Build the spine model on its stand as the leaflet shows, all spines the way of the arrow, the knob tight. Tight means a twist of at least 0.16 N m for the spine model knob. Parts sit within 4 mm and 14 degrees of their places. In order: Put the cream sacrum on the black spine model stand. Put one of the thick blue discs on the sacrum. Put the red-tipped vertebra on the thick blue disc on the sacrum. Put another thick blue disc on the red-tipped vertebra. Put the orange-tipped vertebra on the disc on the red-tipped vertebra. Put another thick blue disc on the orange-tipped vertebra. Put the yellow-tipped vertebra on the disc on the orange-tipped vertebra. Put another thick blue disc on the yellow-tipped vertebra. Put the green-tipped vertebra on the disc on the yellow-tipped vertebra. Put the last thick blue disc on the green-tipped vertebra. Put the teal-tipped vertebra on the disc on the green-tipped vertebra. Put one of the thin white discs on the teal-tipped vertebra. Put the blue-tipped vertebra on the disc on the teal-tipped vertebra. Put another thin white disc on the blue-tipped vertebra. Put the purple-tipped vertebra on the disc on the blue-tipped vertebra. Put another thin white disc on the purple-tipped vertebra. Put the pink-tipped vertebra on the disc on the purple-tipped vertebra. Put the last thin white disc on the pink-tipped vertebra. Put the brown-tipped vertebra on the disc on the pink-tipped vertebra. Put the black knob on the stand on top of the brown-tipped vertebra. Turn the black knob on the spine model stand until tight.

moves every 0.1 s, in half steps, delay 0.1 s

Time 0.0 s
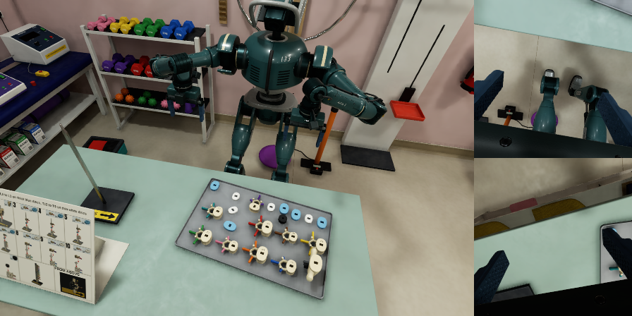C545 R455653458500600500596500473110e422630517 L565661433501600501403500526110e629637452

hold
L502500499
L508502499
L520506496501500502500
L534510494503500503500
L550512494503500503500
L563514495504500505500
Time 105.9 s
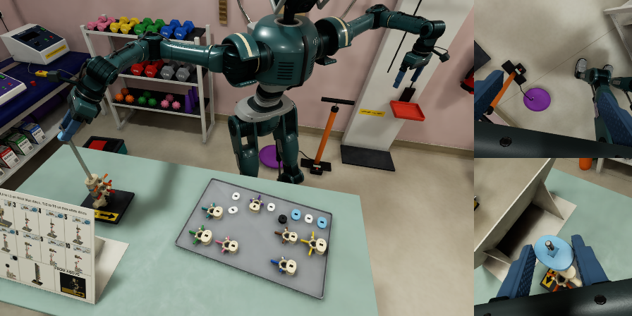C545 R378626394439571465450499586043e426597487 L684636503500600500413500451110e662592574

R500592500e499530509
R499598498e498526505
R499598498500498500500e500526500 Le500502500
R500598500e500530496
R500596500e500530496
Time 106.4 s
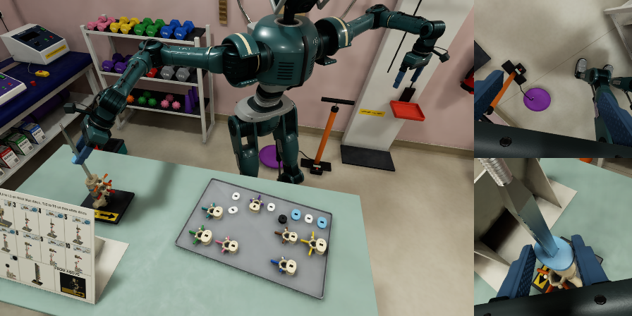C545 R378651394439570464449500586043e426604487 L684636503500600500413500451110e662591574

R500592500e499526487
R500582500e500526489
R500558500
R500538500
R500518500
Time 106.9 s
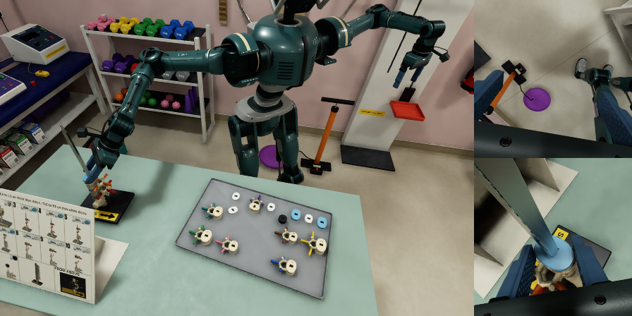C545 R378670394439570464449500586043e426610485 L683636503500600500413500451110e662592574

hold
hold
R500502500499500498515
hold
hold
hold
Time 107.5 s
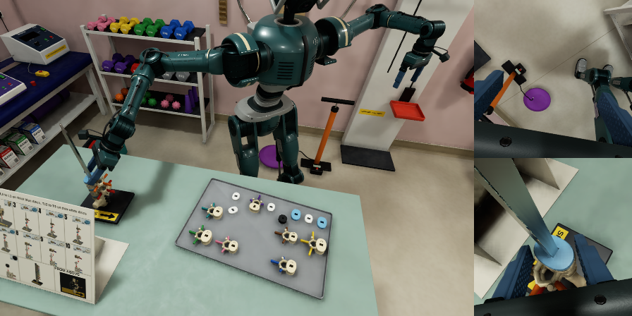C545 R378671394439571464449500586058e426610485 L683636503500600500413500451110e662592574

R501496502
R504488509500502500500
R510478518
R522464526501502502500e506488534
R535454526e507488538
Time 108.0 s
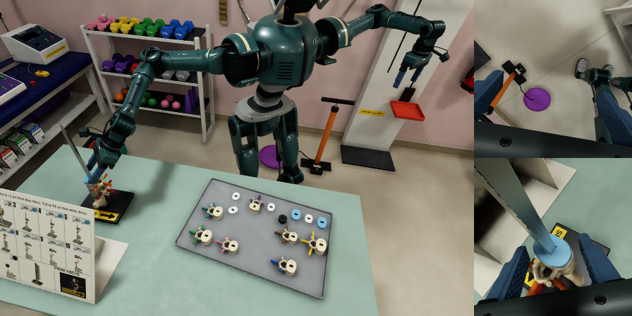C545 R380667397439571464449500586058e426608489 L683636503500600500413500451110e662592574

R548452516500502500500e506490524
R554458503
R546470496
R533482497
R516490497
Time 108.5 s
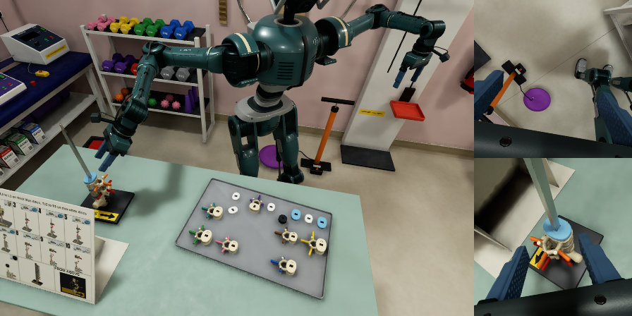C545 R392657399438570465450500587058e427606492 L684636503500600500413500451110e662592574

hold
hold
hold
hold
R502500495
R505498487499496503500
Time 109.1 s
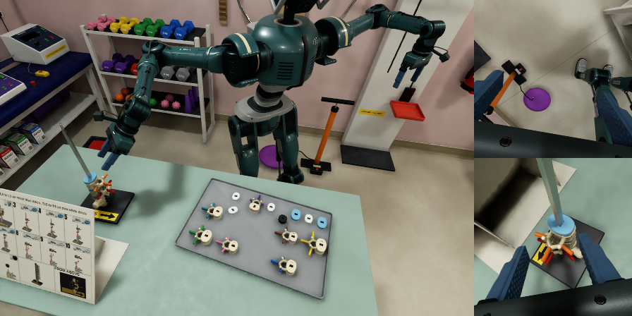C545 R393656399438570465450500587058e427605492 L683636503500600500413500451110e662592574

R510496472500490504500
R517492458502486506500
R523490442502482506500
R533488429502476506500
R546488418503472507500
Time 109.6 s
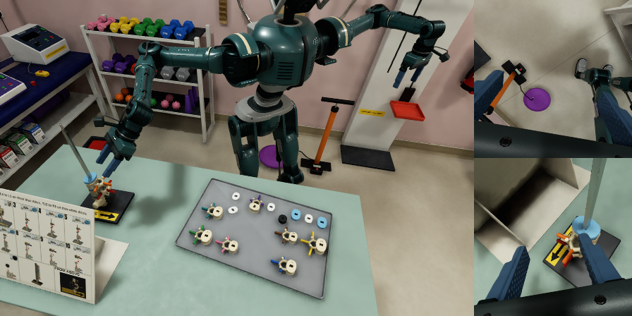C545 R398654386441568457439496579058e425603483 L683636503500600500413500451110e662592574

R558490406504468509500
R572496398504464509500
R587500392504460509500
R603504389504456509500
R621510390503452507500
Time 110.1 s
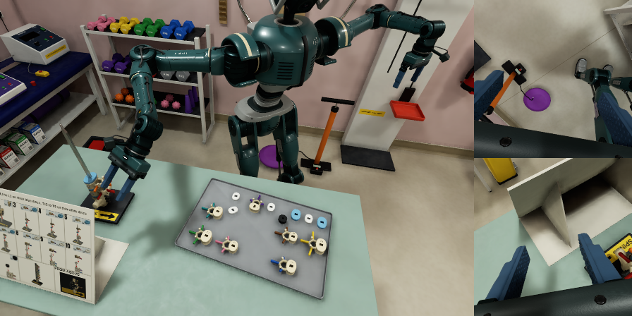C545 R418653359452566442417487554058e425600461 L683636503500600500413500451110e662592574

R639518393503452507500
R655526400505450507500
R671536410506448504500
R681542425505448502500
R690548441505448502500
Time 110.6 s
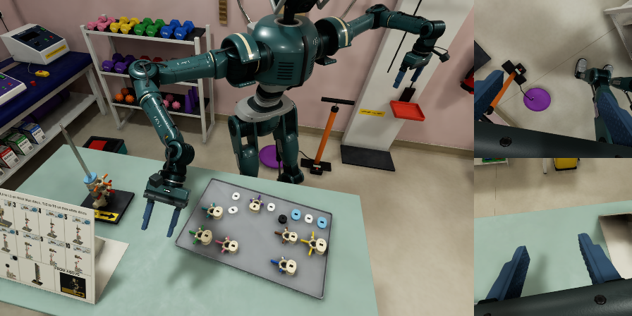C545 R459661333479567429402481511058e433602434 L683636503500600500413500451110e662592574

R697554458504448500500
R700558476506448498500
R699560494507450495500
R698560512506452493500e575546436
R691556525506456493500
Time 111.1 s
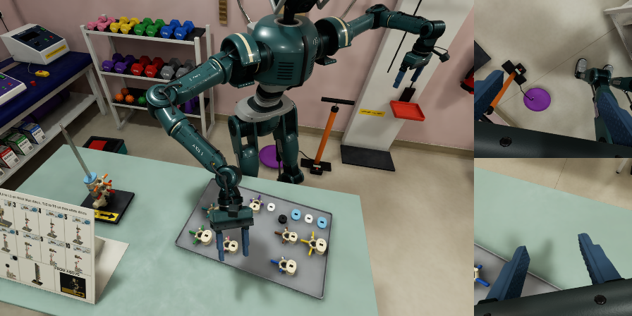C545 R512676327514571431408484465058e452611412 L684636503500600500413500451110e662592574

R679554539506458493500
R667546546505462491500
R653542553505466491500e567544474
R636536555504468490500e560546483
R619532556504472490500
